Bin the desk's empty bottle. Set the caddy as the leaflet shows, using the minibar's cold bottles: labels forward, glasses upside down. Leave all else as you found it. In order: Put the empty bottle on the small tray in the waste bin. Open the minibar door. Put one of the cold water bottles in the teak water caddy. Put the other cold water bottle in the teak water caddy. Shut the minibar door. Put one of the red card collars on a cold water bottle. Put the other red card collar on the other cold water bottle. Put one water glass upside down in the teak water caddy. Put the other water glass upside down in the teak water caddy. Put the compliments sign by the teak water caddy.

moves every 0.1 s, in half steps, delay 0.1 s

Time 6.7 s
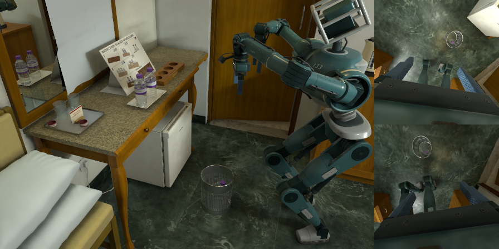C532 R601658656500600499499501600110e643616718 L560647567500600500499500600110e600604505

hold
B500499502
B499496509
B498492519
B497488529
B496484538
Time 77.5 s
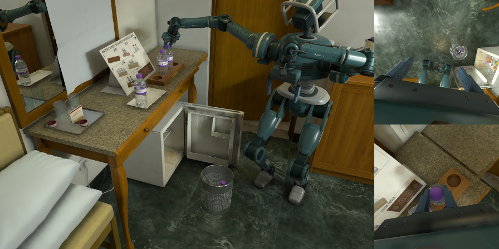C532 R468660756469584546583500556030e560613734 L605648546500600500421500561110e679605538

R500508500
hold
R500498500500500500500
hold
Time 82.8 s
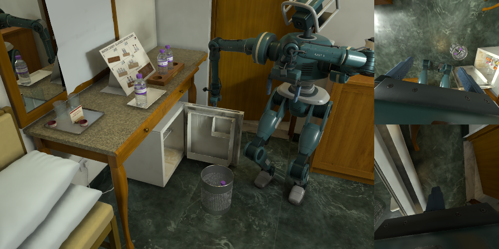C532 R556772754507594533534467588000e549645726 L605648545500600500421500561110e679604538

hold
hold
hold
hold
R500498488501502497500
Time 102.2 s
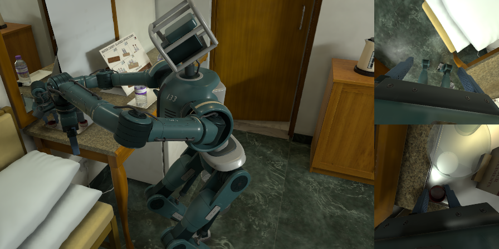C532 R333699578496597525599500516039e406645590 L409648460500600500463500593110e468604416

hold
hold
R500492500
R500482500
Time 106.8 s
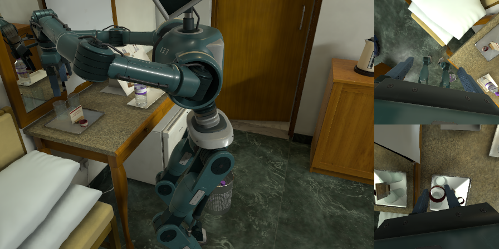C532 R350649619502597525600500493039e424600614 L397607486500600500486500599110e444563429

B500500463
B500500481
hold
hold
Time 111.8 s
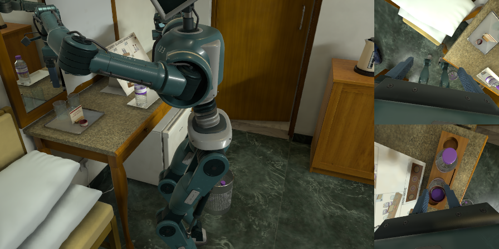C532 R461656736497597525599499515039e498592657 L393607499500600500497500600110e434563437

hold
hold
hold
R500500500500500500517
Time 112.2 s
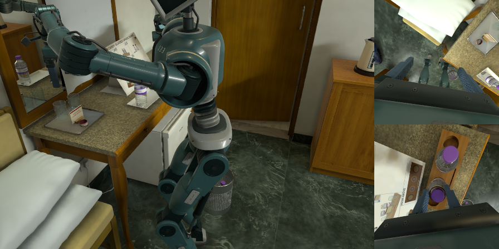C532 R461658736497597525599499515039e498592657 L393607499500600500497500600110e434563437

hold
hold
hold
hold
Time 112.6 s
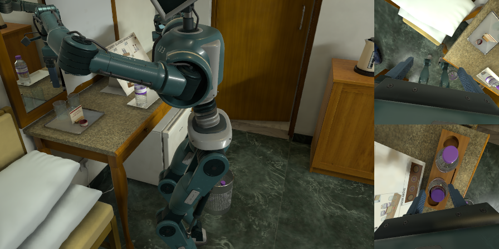C532 R461658736497597525599499516056e498592657 L393607499500600500497500600110e434563437

hold
R501490497
R500478496
R500458493
R501446490
R503450491
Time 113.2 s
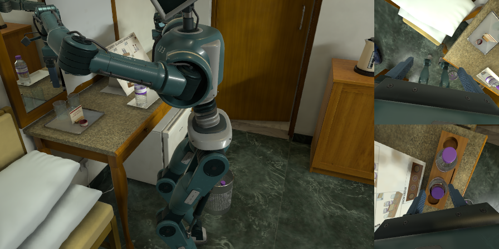C532 R461654735497597525599499516056e500591657 L393607499500600500497500600110e434563437

R501468494
R499486498
hold
R500500500
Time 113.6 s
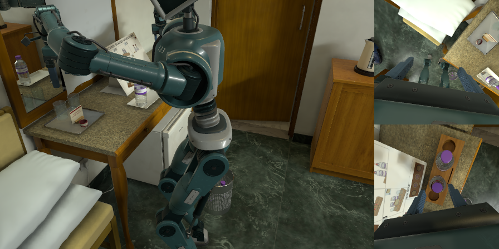C532 R461646734497597525599499516056e503589657 L393607499500600500497500600110e434563438

hold
B500500499
B499500490
B498500473
B497501454
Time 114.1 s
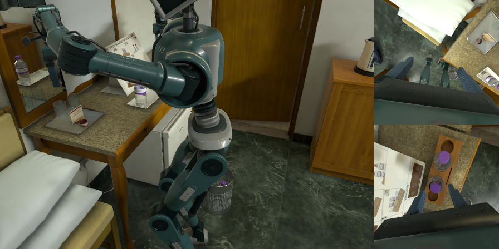C532 R465646735498597525599499514056e504589657 L393607501500600500499500600110e433563438

B496501442
B496501440
B496500446
B497500460
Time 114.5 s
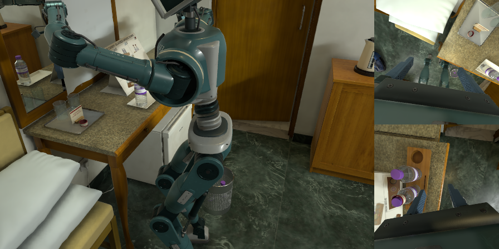C532 R502646739502597525600499498056e526589656 L393607520500600500515500599110e423563451

B499500479
hold
hold
hold
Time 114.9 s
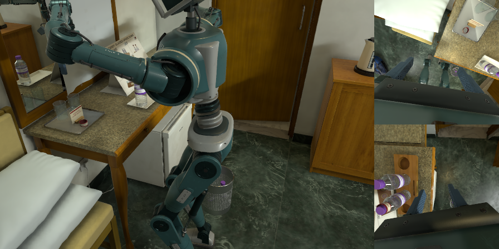C532 R514646739503597525600499492056e537589654 L393607527500600500521500598110e419563458

hold
hold
hold
hold
R500506500 L500504500
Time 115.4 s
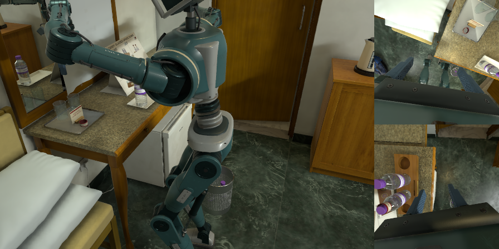C532 R514646739503597525600499492056e537589655 L393607527500600500521500598110e419563457

R500518500e500516500 L500516500e500516500
R500532500e500534500 L500534500e500534500
R500544500e500546500 L500548500e500546500
R500554500e500546500 L500554500e499550498
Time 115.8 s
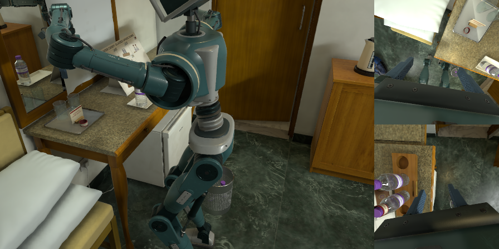C532 R514651739503597525600499492056e537592655 L393612527500600500521500598110e419566457

R500554500e500546500 L500552500e499548498
R500548500e500544500 L500548500e500546500
R500544500e500544500 L500544500e500544500
R500544500e500544500 L500544500e500544500
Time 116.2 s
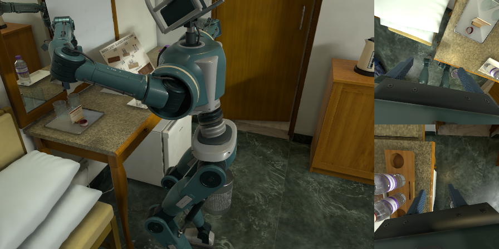C532 R514662739503597525600499492056e536601655 L393622527500600500521500598110e418576457

R500542500e500544500 L500544500e500544500
R500542500e500544500 L500542500e500544500
R500542500e500544500 L500542500e500544500
R500534500e500542500 L500534500e501540502
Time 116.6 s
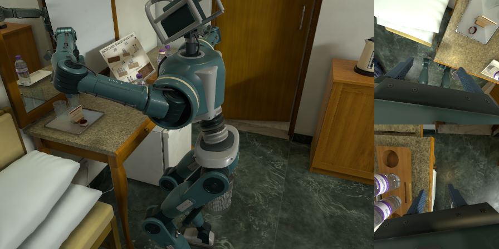C532 R514671739503597525600499492056e536611655 L393631527500600500521500598110e418586457

R500520500e500534500 L500522500e502528503
hold
hold
hold
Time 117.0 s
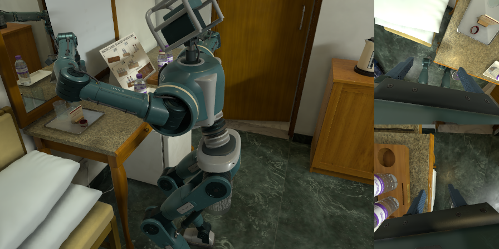C532 R514674739503597525600499492056e537617655 L393635527500600500521500598110e419592457

hold
hold
R500502500 L497508507501502502460
L495520518503504505460
L488538534504508509460
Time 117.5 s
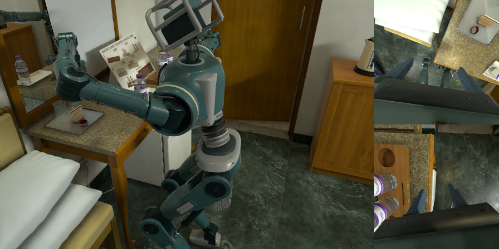C532 R514674739503597525600499492056e537617655 L393636527500600500521500598106e419592458

L481554548506512513460
L475572564509516518466
L471582573510518522500
L472584578511518524500e488534544
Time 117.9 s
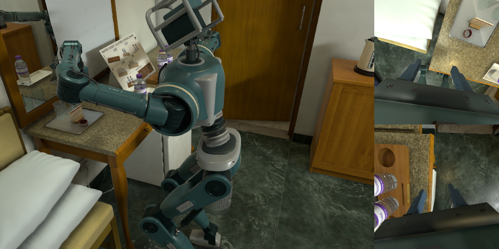C532 R514674739503597525600499492056e537617655 L389646537491599505529498596070e416597463

L471586581512518523500e490536547
L471586581512520523500
L470586579511520524500
L471584581511520524500
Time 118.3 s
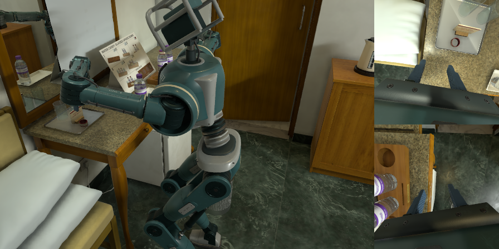C532 R514674739503597525600499492056e537617655 L383664553476596514542497591054e414605473

L472582578512518523500
L475576571511516521500e504546550
L479562559509514518500
L484542541506510513500
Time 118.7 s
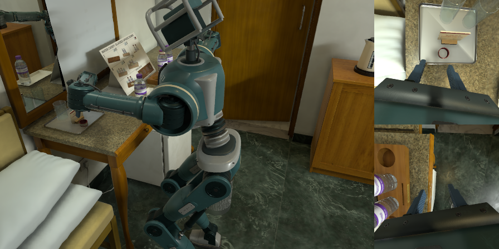C532 R514674739503597525600499492056e537617655 L377681569464590524554499584054e413615484

L490526525504506509500
L496512512
L498504504
hold
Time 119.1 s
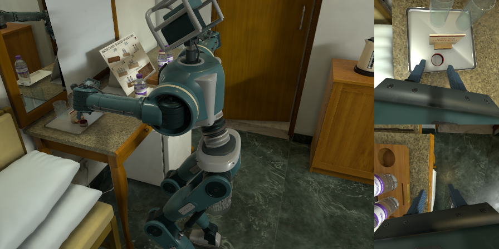C532 R514674739503597525600499492056e537617655 L375688575459587529558500581054e414620489

hold
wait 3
L498506504
L494514509
L488526515502502499500
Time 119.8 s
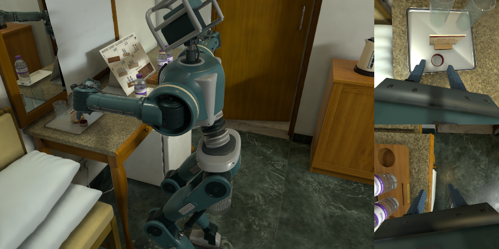C532 R514674739503597525600499492056e537617655 L374688575459587529558500581054e414620489

L485532517
L484534515
L485530514
L488526510
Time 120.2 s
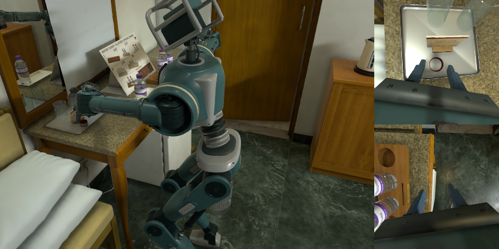C532 R514674739503597525600499492056e537617655 L372694578460587530559500581054e416626493

L490518507
L495512503
hold
hold
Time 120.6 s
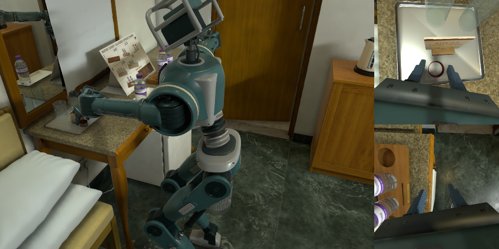C532 R514674739503597525600499492056e537617655 L370698580460587530559500581054e417629496

L500498500500500500482
hold
hold
hold
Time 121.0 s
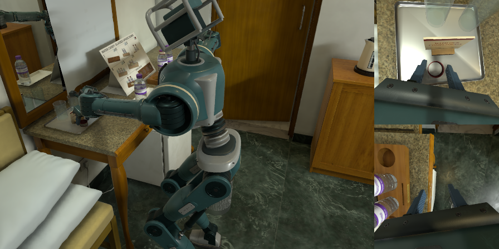C532 R514674739503597525600499492056e537617655 L370698580460587530559500581044e417629496

hold
hold
R491502497500502507529 L500494500500500500496
R480506491501506516500 L500484500
R466510481502510529500 L500470500
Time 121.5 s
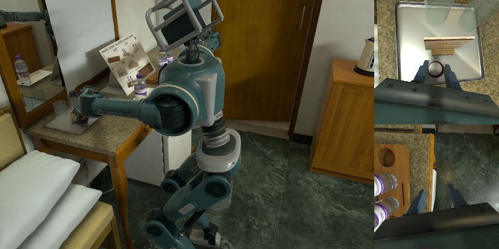C532 R513675739501597525600501492061e537617654 L370698580460587530559500581039e417629496

R449514473502516544500 L500460500e497474495
R432512461498522559500 L500466500e498476497
R419508452491528568500 L500478500
R412500445485532569500 L499490498
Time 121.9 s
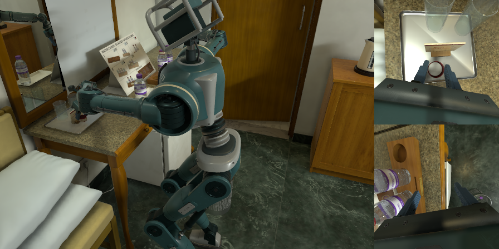C532 R503677733476593526594530481085e546615651 L370691580460586530559499581039e416625495

R409492440478534569500
R410482439472534568500
R412474438467532564500
R414468437464532562500
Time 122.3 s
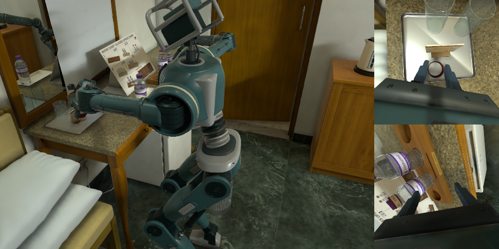C532 R485676721440576524562563454085e556617645 L369690580460587530559499581039e416624495

R415462436460534559500
R418456436455534555500
R420452435451532553500
R421450437447530551500
